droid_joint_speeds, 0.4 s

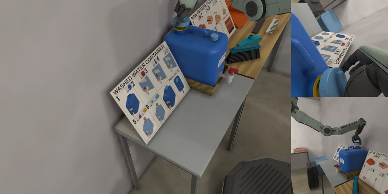R joints 13 51 56 46 -106 -119, 769 -6 340, 39 16 -90, -37 93 1, 52, tips 20 9 149, 20 106 150, 8 54 76, -13 51 67. Torso joints 717. Camera -21 787 935, 59 -38 -71, -62 -77 -10

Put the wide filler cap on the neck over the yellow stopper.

[0.01, 0.02, -0.12, -0.03, 0.06, -0.09, 0.68, 0.000, 0.000, 0.000, 0.000, 0.000, 0.000, 0.000, 0.000, 0.000, 0.000, 0.000, 0.000, 0.000]
